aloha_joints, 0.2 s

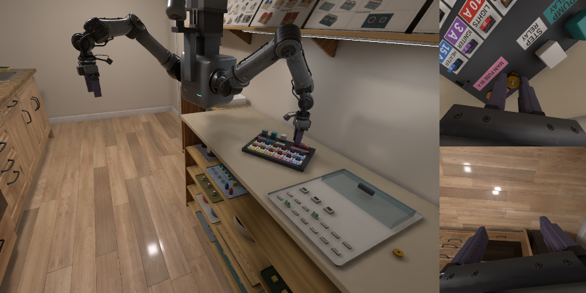R joints 136 5 -132 70 -75 54 145, 566 -113 280, 0 0 -100, 0 100 0, 94. L joints 0 132 -147 124 41 19 -160, -211 529 60, -1 0 -100, -65 -76 0, 24. Torso joints 600. Base. Camera 825 1034 572, -60 -64 -47, -75 66 5
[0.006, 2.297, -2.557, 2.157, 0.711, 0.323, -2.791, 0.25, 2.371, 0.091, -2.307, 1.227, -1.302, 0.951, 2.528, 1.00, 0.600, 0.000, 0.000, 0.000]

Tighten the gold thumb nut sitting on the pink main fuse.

[0.005, 2.295, -2.562, 2.154, 0.718, 0.328, -2.831, 0.41, 2.370, 0.091, -2.307, 1.227, -1.302, 0.951, 2.528, 1.00, 0.600, 0.000, 0.000, 0.000]
